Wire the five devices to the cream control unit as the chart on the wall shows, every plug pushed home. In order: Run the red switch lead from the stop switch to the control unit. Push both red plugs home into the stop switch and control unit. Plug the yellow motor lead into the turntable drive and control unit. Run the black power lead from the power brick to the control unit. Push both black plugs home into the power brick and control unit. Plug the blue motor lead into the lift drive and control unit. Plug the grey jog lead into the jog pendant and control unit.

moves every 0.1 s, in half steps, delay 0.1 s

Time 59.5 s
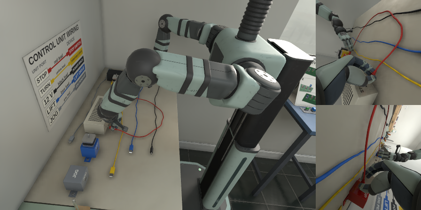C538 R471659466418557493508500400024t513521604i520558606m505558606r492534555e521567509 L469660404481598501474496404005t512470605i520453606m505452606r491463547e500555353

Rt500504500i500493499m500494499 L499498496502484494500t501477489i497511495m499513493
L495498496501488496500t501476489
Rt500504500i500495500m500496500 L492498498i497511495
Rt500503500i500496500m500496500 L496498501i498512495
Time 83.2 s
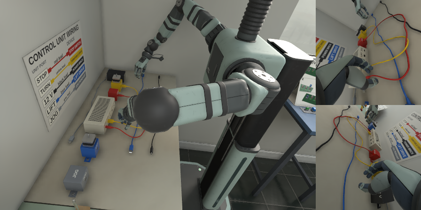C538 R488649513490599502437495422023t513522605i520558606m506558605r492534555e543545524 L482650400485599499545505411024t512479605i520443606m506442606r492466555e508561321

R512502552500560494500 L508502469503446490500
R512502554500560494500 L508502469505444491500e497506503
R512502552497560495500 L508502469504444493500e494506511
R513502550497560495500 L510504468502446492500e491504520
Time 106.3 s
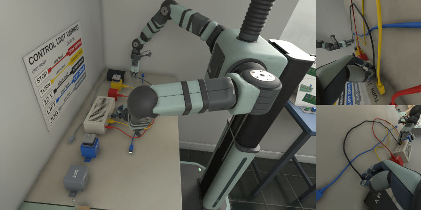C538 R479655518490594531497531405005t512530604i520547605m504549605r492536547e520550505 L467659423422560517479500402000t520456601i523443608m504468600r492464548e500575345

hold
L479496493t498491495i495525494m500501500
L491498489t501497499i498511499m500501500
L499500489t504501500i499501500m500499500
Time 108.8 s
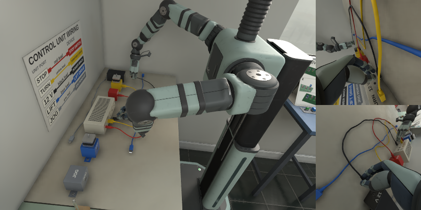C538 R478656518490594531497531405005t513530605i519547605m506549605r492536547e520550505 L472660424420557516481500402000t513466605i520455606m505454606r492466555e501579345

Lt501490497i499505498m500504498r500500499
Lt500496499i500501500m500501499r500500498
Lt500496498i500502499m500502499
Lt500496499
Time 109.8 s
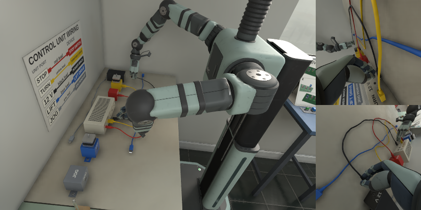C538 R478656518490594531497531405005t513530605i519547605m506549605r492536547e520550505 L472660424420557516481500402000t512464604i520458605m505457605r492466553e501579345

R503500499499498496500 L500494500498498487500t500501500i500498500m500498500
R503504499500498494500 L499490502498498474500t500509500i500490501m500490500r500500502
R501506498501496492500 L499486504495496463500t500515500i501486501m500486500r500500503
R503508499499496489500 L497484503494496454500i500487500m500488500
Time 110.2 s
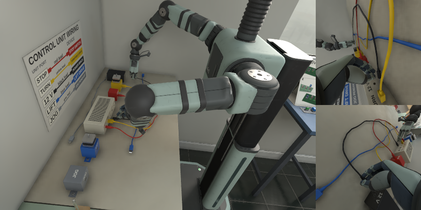C538 R478657518492595531499531405005t513530605i520547605m504549605r492536547e520551505 L472660424428568514482501402003t513468604i520453606m505452605r492466553e500575345

R501508498500496487500 L494482504492496447500e495454509
R503510499500496487500 L495482503491494443500e498464514
R501508498500496487500 L495480503489494442500e498476520
R503506499499496489500 L495482503491494444500e498486527
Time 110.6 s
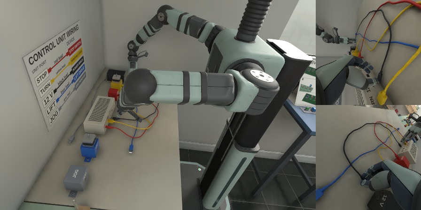C538 R478659518500595530505530405005t513530605i520547605m504549605r492536547e518556504 L471657425459591506486501401023t513479604i520442605m505443605r492466555e499565347

R503506499499496491500 L497486503493494451500
R503504499498496493500 L497488503494496460500
R503502499500498494500 L497492501495498469500
R503500497 L501496498498498480500
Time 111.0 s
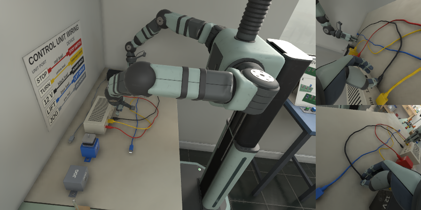C538 R479661519507595529510528405005t513530605i520547605m504549605r492536547e517562504 L471654426494600499490499401024t513479605i520442605m505442605r492466555e499563353

R501498496501500498500 L503498499499500491500
hold
L503498499500500500500
Rm500492497
hold
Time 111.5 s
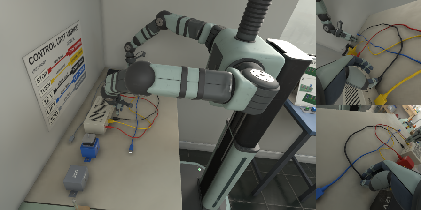C538 R478661518507595529510529405005t513530605i520547605m504549605r492536547e517563504 L471654426498600499490498401024t513479605i520442605m505442605r492466555e499564354

hold
R503498497t501513495i499494497m500494497 L501498496
Rt500504499i500498499m500498499
R503496497t500499500i500501500m500501500
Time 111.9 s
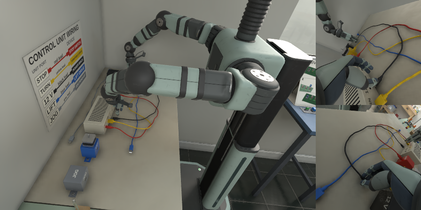C538 R478661518507595529510528405005t513530605i520547605m504549605r492536547e517563504 L471654426498600499490498400024t513479605i520442605m505442605r492466555e499563354

R503494497500498500500
R503494497495498503500t500500499i500501500m500501500
R503494499488500505500t500499500i500501500m500501500
R502494501481500506500t500497500i500504500m500504500
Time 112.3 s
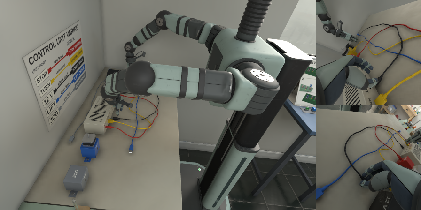C538 R478661518507596528511527404009t513528605i521548605m504551605r492536547e518562504 L471654426498600499490498400024t513479605i520442605m505442605r492466555e499563354

R502492501477498507500t500493500i499508500m500507500r500499503
R502490501474498508500i499508500m500507500r500498505
R502490501477500507500m501504500r500498507
R503492499481500506500m501501500
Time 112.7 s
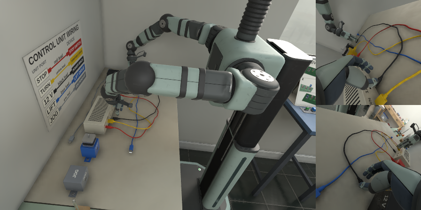C538 R478660518502599512511512401021t513522605i520555605m504557605r492535549e523568511 L471654426498600499490498401024t513479605i520442605m505442605r492466555e499563354

R503494499488500505500r500500504
R503496499493500502500
R503496497
R503496497499500502500
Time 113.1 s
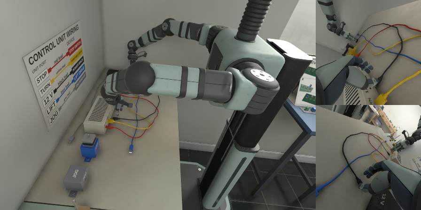C538 R478659518499600501511502401024t513521605i520557605m505558605r492534555e527573514 L471654426498600499490498401024t513479605i520442605m505442605r492466555e499563354

hold
hold
hold
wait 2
R504496495
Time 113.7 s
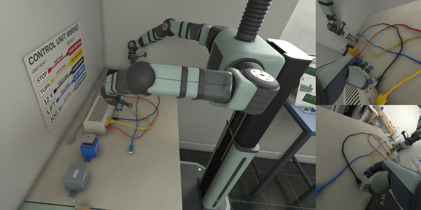C538 R478659518498600501511501401024t513521605i520557605m505558605r492534555e527573515 L471654426498600499490498400024t513479605i520442605m505442605r492466555e499563354

hold
hold
hold
R505498497500508500500 L499508497
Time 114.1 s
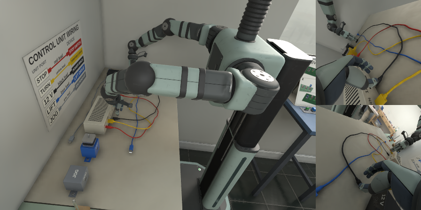C538 R478659518498600501511501401024t513521605i520557605m505558605r492534555e527573515 L471654426498600499490498400024t513479605i520442605m505442605r492466555e499563354

R505498497500516500500 L496516499
R504500499500522500500 L496522499
R503500499500528500500 L496526499
R503500499503532499500 L497526497
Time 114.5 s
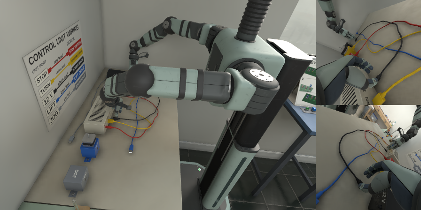C538 R478659519498600501498501400024t513521605i520557605m505558605r492534555e528571516 L470658426498600499490498400024t513479605i520442605m505442605r492466555e499566356

R503502499503532499500 L497524497
R501504496500526500500 L499522497
R503506497500520500500 L501518498
R503512499500512500500 L501510498
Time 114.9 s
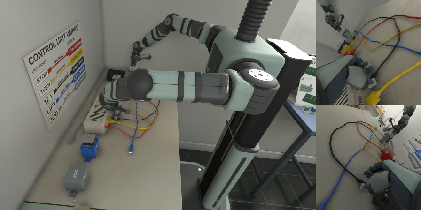C538 R478660519499600502477502403024t513521605i520557605m505558605r492534555e530567518 L469663426498600499490498400024t513479605i520442605m505442605r492466555e499570358

R503516499 L501506498
R503512499
L503502497
R503498497
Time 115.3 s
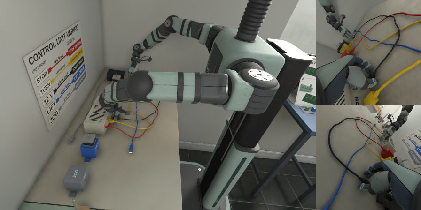C538 R478663519500600502473501404024t513521605i520557605m505558605r492534555e530570518 L468665426498600499490499401024t513479605i520443605m505442605r492466555e499572358

hold
hold
R501500498t500503500i500499500m500498500 Lt500497500i500502500m500502500
R502502501t500506500i500495500m500495500 L503504499t500494500i500505500m500505500
Rm500495500
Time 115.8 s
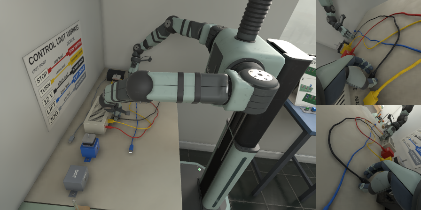C538 R478663519499600502473501404022t513522605i520557605m505557605r492534555e530570518 L468665426498600499490499400022t513478605i520443605m505443605r492466555e499572358

Rt500506500i500495500m500495500 Lt500495500i500506500m500505500
Rt500506500i500495500m500495500 Lt500495500i500506500m500505500
Ri500495500m500495500 Li500506500m500505500
Rt500503500i500495500m500499500 Lt500495500i499507500m500505500
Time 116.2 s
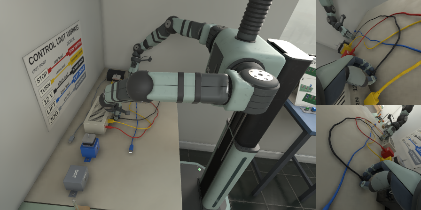C538 R478663519499600502473501404011t513527605i520551605m505551606r492534555e530571518 L468665427498600499490499400010t513472605i521448606m505449605r492466555e499572359

Rt500501499i500494500 Lt500500499i499507500m500500499
Lt500500499i499507499
Rt501511497i499497498m500495498 Lt501491497i499505498m500505498
R503502497t502519494i499495497m499492497r500500498 Lt502483494i498507496m499508497r500500498
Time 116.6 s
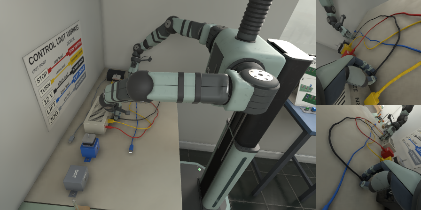C538 R478663519499600502473501404010t513526605i520547606m505551605r492534555e530571518 L468664427498600499490499400009t512473605i520453607m505450605r492466555e499572359

Rt502523492i498493496m499490496 Lt503478492i498509496m499510496
Ri498491496r500500498 Lr500500497
R503500497r500500498
R506488494502498501500r500500498 L506496496t502481493i498510496r500500498
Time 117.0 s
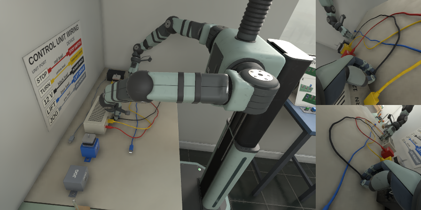C538 R478663519499600502473501404006t513530605i520548605m505550605r492534553e530571518 L468665426498600499490499400005t513470604i520452606m505451605r492466553e499572359

R511470491504498501500r500500498 L509484499m500510496r500500498
R514454488508494502500t501516494i498493497m500492496r500500498 L515468501
R518450485514488502500t501514495i499493498m500493497r500500498 L520456502r500500498
R517462487522480503500t501516494i499492497m500492496r500500498 L530460497501502504500
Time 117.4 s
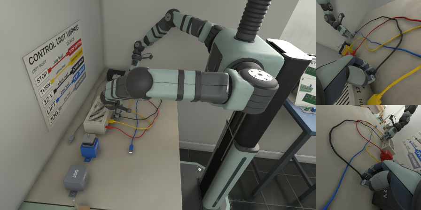C538 R480657518498600506477506403006t513530605i520548605m505549605r492534551e530562518 L470660427498600499490498400005t512470604i520453606m506451606r492466551e499569357

R514480494528474503500t501518493i498491497r500501498 L539470491501506511500m499510495r500500498e499472470
R507494498530472504500t501519492i498491496m499491495r500501498 L536486486500508513500
R501502498526476504500t501518493m499491496 L526502483500508513500
R492508499518484504500t500513495i499493497m500493497r500501499 L513510487499506508500m499511495r500499499
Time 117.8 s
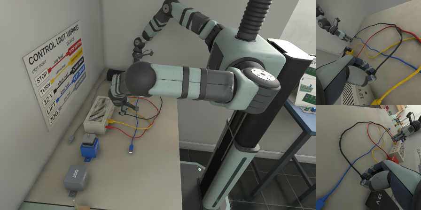C538 R481654517492596526494525403006t513530605i520548605m505549605r492535548e524549509 L477656425491600499486498401005t512470604i520453606m506451606r492466549e499563352

R485512501510492501500r500501499 L497510495
R485510501 L492508499
Ri498494498
Lt503481493i498509496m499511494r499499499
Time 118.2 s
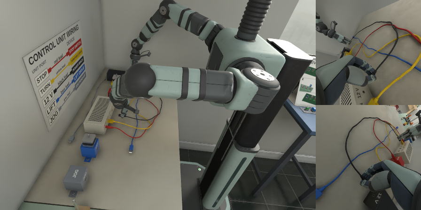C538 R478656518490594531499531405006t513529605i520547605m506549605r492536547e520549505 L476658424488599499484497401005t512470604i520453606m506451606r492465548e499563351

hold
hold
hold
hold
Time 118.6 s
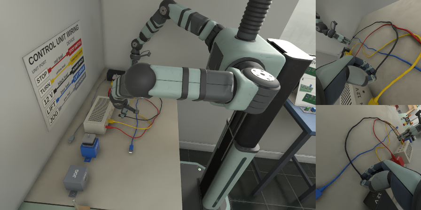C538 R478656518490594531499531405006t513530604i520548605m506549605r492536547e520550505 L476658424488599499484497401005t513470605i521453605m507452605r491464547e499563351

hold
hold
R503498499
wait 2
R485508501500504500500 L494502498502498507500
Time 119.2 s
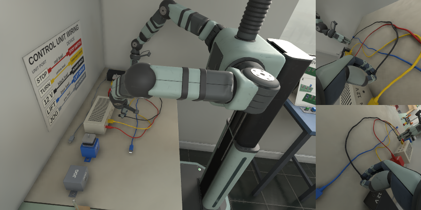C538 R478656518490595531499531405006t513530604i520548605m506549605r492536547e520550505 L476658424488599499484497401005t513470605i521453605m507452605r491464547e499563351

R472516503501506503500 L486506498502496513500i498508497m498510495
R472514501501504503500 L484510499501496515500
R477506499 L483508501502496513500
R488500498500502500500 L485504499501496509500
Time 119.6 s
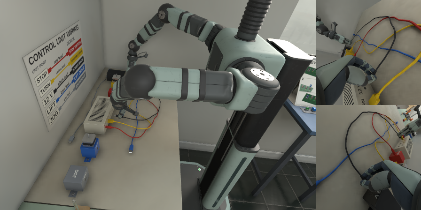C538 R473659519490594532496531405006t513530604i520548605m506549605r492536547e519555505 L473659424480598500487497401005t513470605i521453605m506452605r491464547e499564351

L488502498
L492500498
R503498499
hold
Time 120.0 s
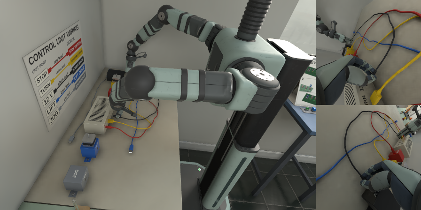C538 R472659519491594531495531405006t513530604i520548605m506549605r492536547e519556505 L470660424477597500488497401005t513470605i521453605m505452605r491464547e499565352

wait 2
R498496499 L499500497499500502500
R494496500501498503500 L495500496
R494498500 L492500498499500502500
R492498498 L492498498
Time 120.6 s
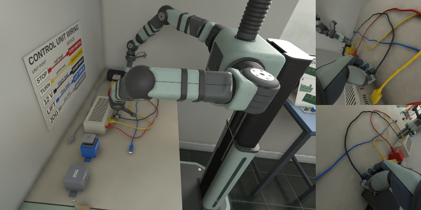C538 R470659519489594532496531405006t513530604i520548605m506549605r492536547e519557505 L469660424476597499488497401005t513470605i521453605m505452605r491464547e499565352

R495496496 L496498499
R497496495 L497498501
R497496495t500515495i499492497m499492496 L497498501
R496498494t501517494i499491497m499491496 L496498501
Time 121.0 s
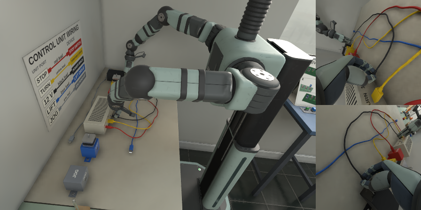C538 R470659519490594532496531405006t513530604i520548605m506550605r492536547e519558505 L468660424476597499488496401005t513470605i521453605m505452605r491464547e499565353

R493496496t501518493i498490496m499490495 L494496498
R492494498 L492494498
R489490501t499518493 L487492494
R485490501 L485492493t500482492m499510494
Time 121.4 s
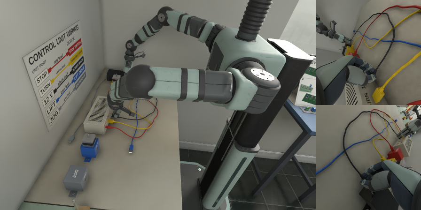C538 R469659519490594532496531405006t514530604i520548605m506549605r492536547e518558505 L468660425477597499488496401005t514470605i521452606m505452605r491464547e499566353

R485490499 L485494493
hold
L487498496t499483493
hold
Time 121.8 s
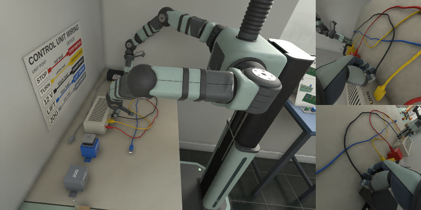C538 R469658519490594532496531405006t514530604i520548605m506550605r492536547e518559505 L467659425477597500488497401004t515468604i521451606m505452605r491464547e499565353

hold
R487496500501500509500 L487498494t498484494m500511494
R488496498501498515500 L485498495
R490494499501496517500 L483498494
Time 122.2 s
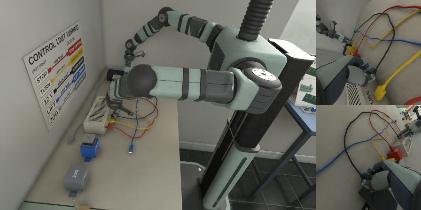C538 R469658519489594532496531405006t514530604i520548605m506550605r492536547e518558505 L467659425477597500488497401004t515468604i522451606m505452605r491464547e499565353

R490494499501496515500 L483496494
hold
L483498494
hold
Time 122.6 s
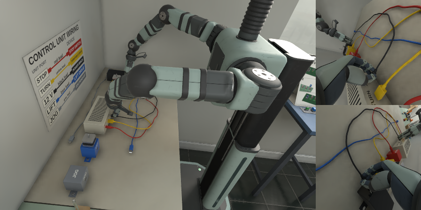C538 R469658519481593532496531405006t514530604i520548605m506550605r492536547e519556506 L466659425477597500487497401004t515468604i522451606m507452605r491464547e499565354

L483498493t496484493
hold
R488496498
Rt499513495i498492497m499492496 Lt497488496i497508498m498509496
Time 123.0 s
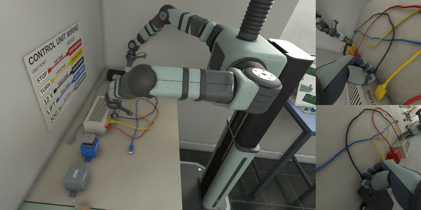C538 R469658519481593532496531405006t514530604i520548605m506550605r492536547e519556506 L466659425477597500487497401004t515468604i522451606m507451605r491464547e499566354

R492496498t500505499i499497499m499497499 L489498494t499496499i499503499m499503499
R497496497500498506500t500499500i500501500m500501500 L496498494501498504500t500501500i500500499m501500500
R503496497500496513500 L501498496503500511500m501499500
R509498497501494521500t499499500i500501500m500501500e514484515 L509500497503502522500t500501500i499500500
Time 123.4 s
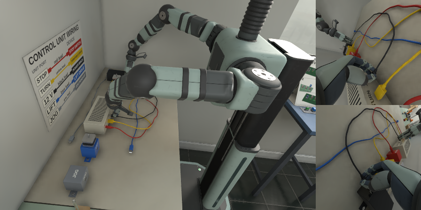C538 R469658519479593531496531405008t514529605i521549606m506550605r492536547e519556506 L466659424476597500488497401006t516469604i522449606m507451605r491464547e499565353

R518500495503488535500m500501500e520482521 L518504495507504538500t500501500i499500500m500499500
R525502495504484547500t499498500i500502500m500503500e525490527 L527506496510504547500t500503500i499498500m500497500
R527502496504482552500t500494500i500506500m500506500r500499502e531504535 L530506497511506552500t499508500i500493499m500492499r500501502
R524504497504482552500t500493499i499507500m500506500r500498505 L528506499510506554500t498509500i499493499m499491499r500502505
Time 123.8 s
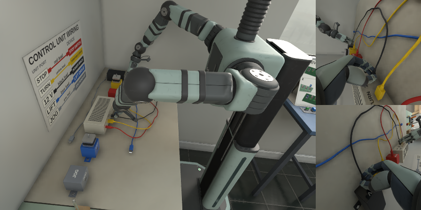C538 R470658519455584530496532405011t513527605i521551606m506552605r492536547e523552510 L468660424453588505486498401009t515471604i522448606m507449605r491464547e499566349

R517504499504482552500r500498506 L520506498510506554500m498495500r501502506
R513504500503484549500t499498500m499502500r500499505 L512506495509504549500t498503500i499499500e508560490
R509502499503490535500r500500504 L506504494505504535500i499500500r500500504e508550496
R504498499503494518500 L504500495503502518500
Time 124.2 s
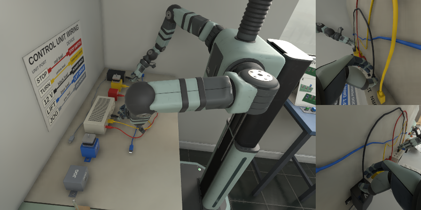C538 R473659519424560525495533406024t513521604i520557606m506558605r492534553e531558518 L471660425424564514482500402025t514479604i521442605m506442605r492466553e500575346

Lr500500502
L503500499501500503500
hold
hold
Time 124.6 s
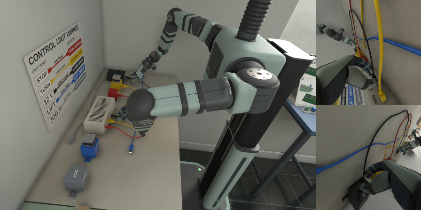C538 R473659519419554523495534406024t513521605i520558606m505558605r492534555e532561520 L472660424419557515481499402024t513479604i520442605m505442605r492466555e501578346

R503500499t500503500i500497500m500498500 L501500498t500498500i500501500m500501500
R503504499t500506500i500494500m500495500 L499502497t500495500i500504500m500504500
Rt500506500 L501502498503500499500m500504500
Rt500506500i500494500m500495500 Lt500496500i500504500m500504500
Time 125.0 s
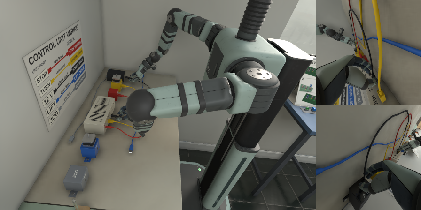C538 R473659519419554523495534406019t513523605i520555606m505556605r492534555e532561520 L471661424419557515481499402022t513477604i520443605m505443605r492466555e501579346

Rt500506500i500494500m500495500 Lt500496500i500504500m500504500
Rt500505500i500494500m500495500 Lt500496500i500504500m500504500
Rt500506500i500493500m500495500 Lt500496500i500505500m500505500
Rt500506500i500494500m500495500 Lt500496500i500505500m500505500
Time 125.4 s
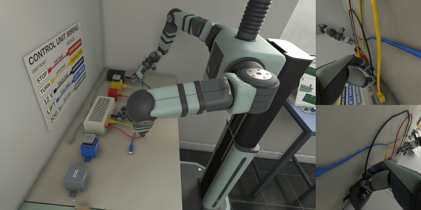C538 R473659519419554523495534406006t513530605i520548606m505550605r492534555e532562520 L471661424420557516481501402011t513472604i520448605m505448605r492466555e501579346

Rt500501500i500493499m500495500 Lt500496500i500505500m500505500
Rt500501499i499492498m500495500 Lt500496500i500505500m500505500
Rt500506498i499495498m500499499 Li500506500m500505500
Rt501517495i497492497m500496497r500500499 Lt499500500i499506499m500505500
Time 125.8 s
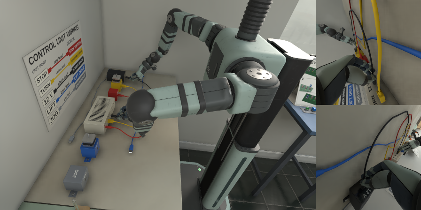C538 R473659519419554523495534406001t513530606i521543606m505545606r492534555e532562520 L472661424420557516481501402002t513469605i521453606m505454605r492466555e501579346

Rt502527490i496490496m499492495r500500497 L499500497i499508498m500505500
Rt503532486i495487494m499489494 Lt500493498i498505499m500502499
Lt501482494i497508497m499506496r500500498
Rr500500498 Lt501483494
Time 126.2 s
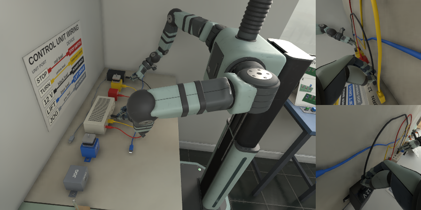C538 R474659519419554524495534406000t512532606i520542606m505544605r492534553e532562520 L472661424420558516481501402001t513471605i521457606m506458606r492466555e501579346

Rt503530485r500500498 Lt501483494i498508497r500500497
Rt503530486r500500498 Lt502482493m499507496
R498498499m499488493r500500498 Lt502481493i498508497r500500498
R496496499 L496496499t502480493m499508496r500500498
